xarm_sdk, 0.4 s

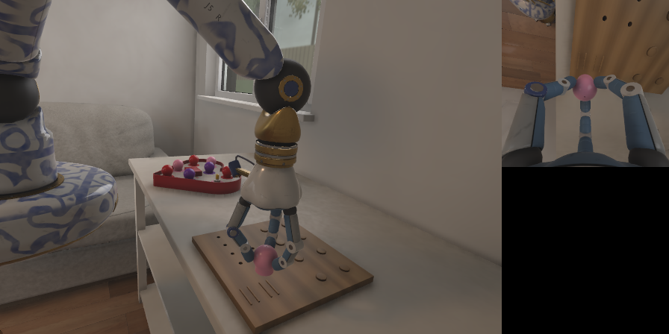R 464 -264 106, 1 0 -100, 98 -18 1, 33, tips 0 -24 146, 20 11 146, -23 13 146. Camera 287 -603 352, 36 89 -27, 93 -36 8
arm.set_servo_cartesian([463.7, -263.7, 105.6, 179.5, -0.3, 79.9])
arm.set_gripper_position(199)
arm.move_thumb(0.0, -24.3, 146.1)
arm.move_index(19.8, 11.4, 145.9)
arm.move_middle(-23.2, 13.4, 145.8)

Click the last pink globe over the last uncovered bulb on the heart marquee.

arm.set_servo_cartesian([474.8, -165.7, 119.2, 179.7, -0.5, 83.1])
arm.set_gripper_position(112)
arm.move_thumb(0.0, -14.4, 142.7)
arm.move_index(7.1, 3.6, 140.0)
arm.move_middle(-11.2, 6.9, 140.9)
